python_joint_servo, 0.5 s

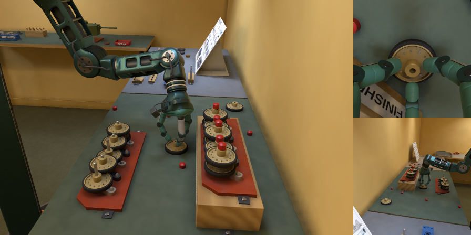R joints 43 20 82 -35 -83 -119, 362 -349 42, -1 0 -100, 26 96 0, 32, tips 0 -24 152, 21 12 152, -21 12 153. Torso joints 725. Base. Camera -33 -985 500, 47 76 -46, 86 -52 2
arm.servo_j([0.747, 0.348, 1.438, -0.618, -1.447, -2.082])
arm.gripper.move(0.032)
arm.move_thumb(0.000, -0.024, 0.152)
arm.move_index(0.021, 0.012, 0.152)
arm.move_middle(-0.021, 0.012, 0.153)
torso.move(0.725)
base.move(0.000, 0.000, 0.000)

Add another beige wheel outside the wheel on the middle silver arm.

arm.servo_j([0.747, 0.345, 1.392, -0.623, -1.405, -2.051])
arm.gripper.move(0.015)
arm.move_thumb(0.000, -0.015, 0.152)
arm.move_index(0.014, 0.008, 0.153)
arm.move_middle(-0.012, 0.007, 0.153)
